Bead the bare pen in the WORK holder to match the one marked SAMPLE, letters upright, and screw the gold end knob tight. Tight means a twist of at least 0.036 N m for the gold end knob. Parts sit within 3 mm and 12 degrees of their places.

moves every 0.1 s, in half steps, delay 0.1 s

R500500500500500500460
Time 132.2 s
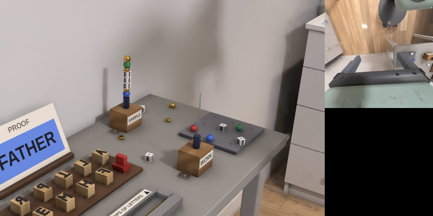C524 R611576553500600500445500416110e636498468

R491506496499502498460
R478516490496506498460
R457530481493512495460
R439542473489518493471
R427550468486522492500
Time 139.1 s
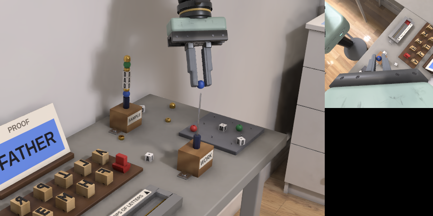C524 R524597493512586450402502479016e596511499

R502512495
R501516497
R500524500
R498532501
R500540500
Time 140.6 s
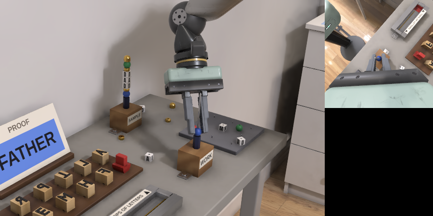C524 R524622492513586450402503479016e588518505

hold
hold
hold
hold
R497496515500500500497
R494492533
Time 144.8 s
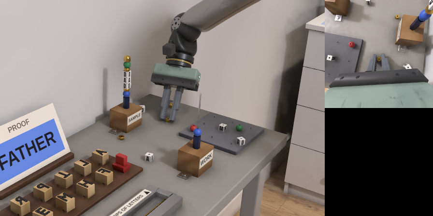C524 R510641547484586451405500531013e581543530

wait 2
R502486495
R505472488
R515464473
R522460458
R525450440
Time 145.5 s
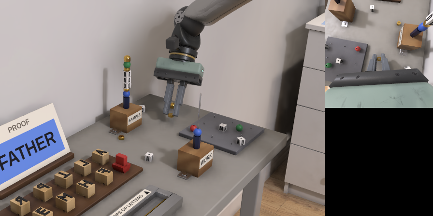C524 R512635542484586451405500531013e583538528

R528440427
R526432423
R520428426
R514424428
R512424429
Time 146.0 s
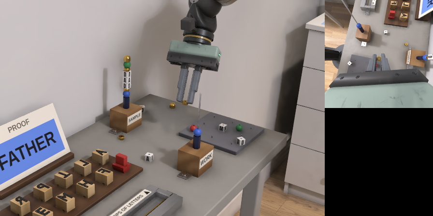C524 R518617523484586451405500531013e593520514

R514424428
R514426428
R513436426
R513452430
R514476444
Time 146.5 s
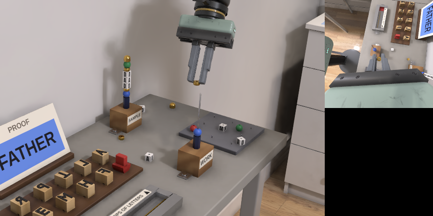C524 R522598503484586451405500531013e604508498

R510496457
R504502479
hold
R500500500
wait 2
R498502492
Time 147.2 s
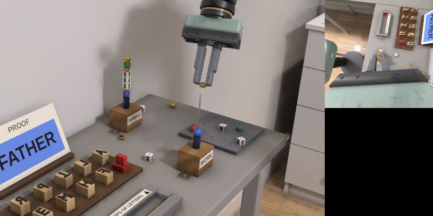C524 R524596495484586451405500531013e607505492

R495504482
R495508482
R497512490
R498514497
R500516500
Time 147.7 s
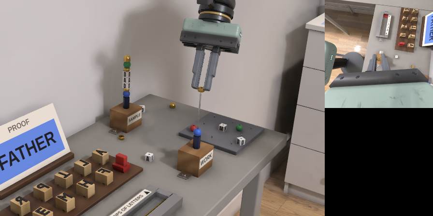C524 R523598492484586451405500531013e607505492

R500526500
R500538500e490508519
R500546500
R501550502
R499550498
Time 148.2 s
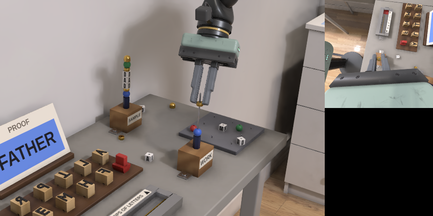C524 R523607492484586451405500531013e604507496

R500546500
R500534500
R500522500
R500510500
R500504500500500500513
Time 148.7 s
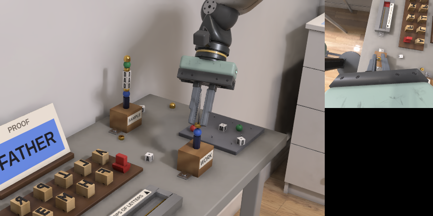C524 R523617492484586451405500531013e599510499

hold
hold
hold
hold
hold
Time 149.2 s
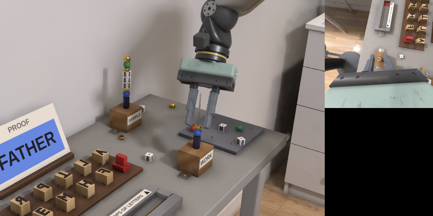C524 R523618492484586451405500531026e599510500

R504492516
R507488537500502500500
R494494563498516501500
R476506580495530503500
R462516591493540504500
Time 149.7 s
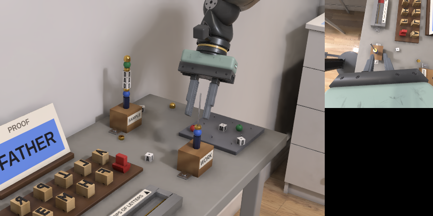C524 R522616502479585452408500539026e600510502

R453522596494546506500
R450524595494548506500
R450526598494550506500
R450526598494550506500
R450526598495550507500
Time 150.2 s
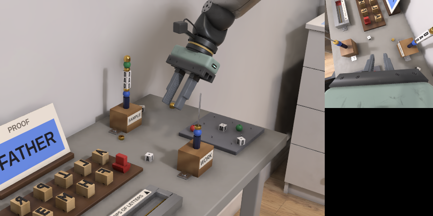C524 R509623528456581461433500574026e596518513

R448526599498550508500
R450526598498550508500
R453524591498548508500
R458520584499544507500
R468514562498532505500
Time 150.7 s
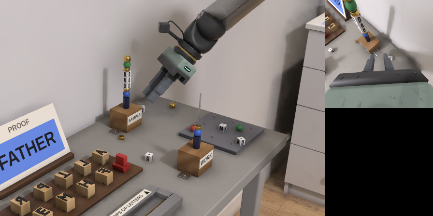C524 R496630554437576482473500596026e591528523

R480510537499520503500
R489504518501510502500
R496500505501504502500
hold
hold
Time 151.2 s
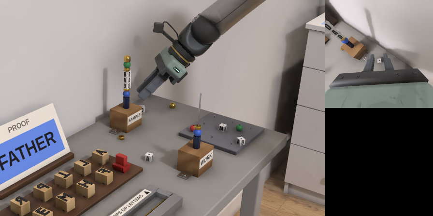C524 R492631562434574491486500599026e588532525

R499512498500498500500
R501524497
R500530500500498500500
R500528500
R500526500
